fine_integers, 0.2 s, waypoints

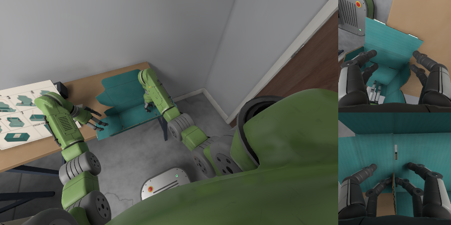R 560 -118 17, -5 1 -100, -2 100 1, 66, tips 17 -47 147, 18 35 147, -18 5 143, -18 -8 144. L 563 214 53, 1 -34 -94, 94 33 -12, 79, tips 19 48 147, 18 -47 147, -18 -47 146, -18 47 147. Base. Camera 92 -26 691, 48 -22 -85, -41 -91 0
55960,-11846,1664,368,-30940,-113,6609,1691,-4724,14728,1842,3485,14657,-1842,542,14253,-1842,-837,14395,56315,21420,5259,16509,23943,-4187,7915,1856,4767,14699,1842,-4747,14657,-1842,-4747,14644,-1842,4714,14655,0,0,0

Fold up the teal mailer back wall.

55768,-12040,297,271,-30892,20,7315,1731,-4999,14741,1842,3941,14667,-1842,-490,13831,-1842,501,13873,59460,22425,4135,19839,20288,-3887,7883,1857,4746,14701,1842,-4786,14644,-1842,-4810,14640,-1842,4776,14651,0,8,1
